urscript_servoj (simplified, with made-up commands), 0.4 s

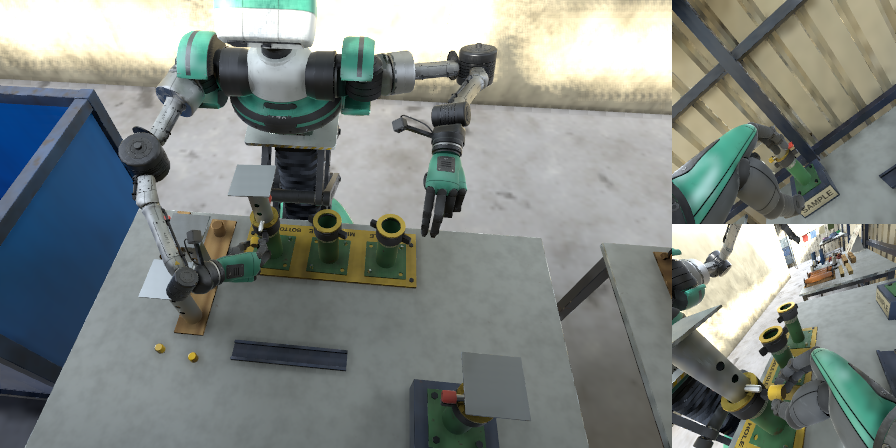R joints 90 18 -97 51 -31 97 143, 452 -29 201, -84 -2 -54, 1 100 -6, 14, tips 15 32 124, 24 62 126, 7 60 125, -11 43 56, -22 42 51. L joints 98 106 -71 129 75 -42 28, 487 373 393, 48 -5 -88, -87 8 -48, 66, tips 15 -6 124, 24 -88 125, 6 -88 125, -10 -40 66, -22 -39 59. Torso joints 209. Base. Camera 996 237 1074, -58 -6 -81, -9 100 -1
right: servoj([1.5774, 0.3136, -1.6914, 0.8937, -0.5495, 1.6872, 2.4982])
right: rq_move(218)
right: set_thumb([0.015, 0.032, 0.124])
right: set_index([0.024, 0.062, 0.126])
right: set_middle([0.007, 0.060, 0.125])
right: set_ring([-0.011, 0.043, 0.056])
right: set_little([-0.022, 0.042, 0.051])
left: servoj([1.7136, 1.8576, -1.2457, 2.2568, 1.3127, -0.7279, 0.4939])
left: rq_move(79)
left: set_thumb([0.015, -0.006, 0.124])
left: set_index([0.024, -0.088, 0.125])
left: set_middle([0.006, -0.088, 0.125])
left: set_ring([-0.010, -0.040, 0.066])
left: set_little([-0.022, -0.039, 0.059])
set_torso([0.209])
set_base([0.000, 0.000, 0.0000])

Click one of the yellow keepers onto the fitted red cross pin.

right: servoj([1.5603, 0.3871, -1.6882, 1.0140, -0.5271, 1.6075, 2.5645])
right: rq_move(254)
right: set_thumb([0.016, 0.044, 0.121])
right: set_index([0.022, 0.053, 0.123])
right: set_middle([0.006, 0.056, 0.123])
right: set_ring([-0.010, 0.043, 0.056])
right: set_little([-0.021, 0.041, 0.051])
left: rq_move(77)
left: set_thumb([0.015, -0.006, 0.125])
left: set_index([0.024, -0.088, 0.126])
left: set_little([-0.021, -0.039, 0.060])
